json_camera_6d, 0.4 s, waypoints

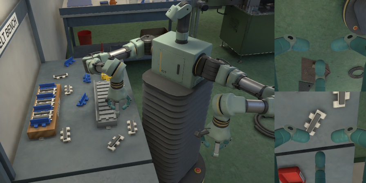R -91 96 1180, 0 81 58, 87 28 -40, 38, tips 0 -27 132, 23 13 132, -23 13 132. L 312 239 990, 1 81 58, -73 -39 56, 38, tips 0 27 133, 23 -13 132, -23 -14 132. Base. Camera 942, -1 -81 -58
{"right": {"position": [-0.091, 0.096, 1.180], "rotation": [0.495, -0.507, 0.705, 0.869, 0.285, -0.405], "gripper": 0.038, "thumb": [0.000, -0.027, 0.132], "index": [0.023, 0.013, 0.132], "middle": [-0.023, 0.013, 0.132]}, "left": {"position": [0.312, 0.239, 0.990], "rotation": [-0.684, 0.427, -0.591, -0.729, -0.394, 0.559], "gripper": 0.038, "thumb": [0.000, 0.027, 0.133], "index": [0.023, -0.013, 0.132], "middle": [-0.023, -0.014, 0.132]}, "base": [0.000, 0.000, 0.000]}

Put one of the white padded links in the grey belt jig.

{"right": {"position": [-0.096, 0.098, 1.181], "rotation": [0.496, -0.510, 0.703, 0.868, 0.282, -0.408], "gripper": 0.038, "thumb": [0.000, -0.028, 0.133], "index": [0.023, 0.014, 0.133], "middle": [-0.023, 0.014, 0.133]}, "left": {"position": [0.306, 0.239, 0.991], "rotation": [-0.685, 0.430, -0.589, -0.729, -0.391, 0.562], "gripper": 0.038, "thumb": [0.000, 0.027, 0.133], "index": [0.023, -0.014, 0.132], "middle": [-0.023, -0.014, 0.132]}, "base": [0.000, 0.000, -0.001]}
